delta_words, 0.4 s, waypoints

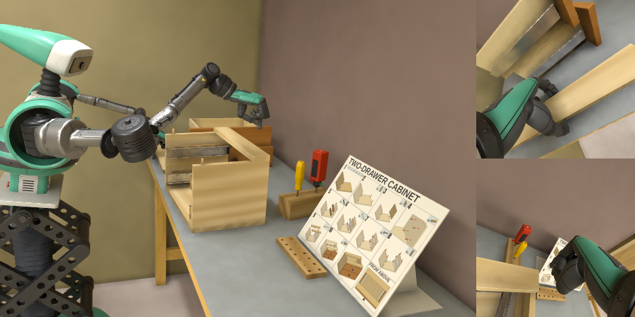R 82 314 1358, 33 94 1, 94 -33 4, 0, tips 21 44 81, 18 48 125, 6 44 74, -10 40 66, -22 39 60. L -314 629 2002, 0 100 0, -96 0 -29, 75, tips 15 -2 124, 24 -92 125, 6 -91 125, -10 -40 66, -22 -39 60. Base. Camera 646, 2 30 95, 100 -5 0

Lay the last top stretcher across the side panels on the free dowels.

R right 0t501501500i500500500m500500500r500500500l501500500 L down 1 close 11t500494500i500505500m500505500r500499500l500500500 B500500500
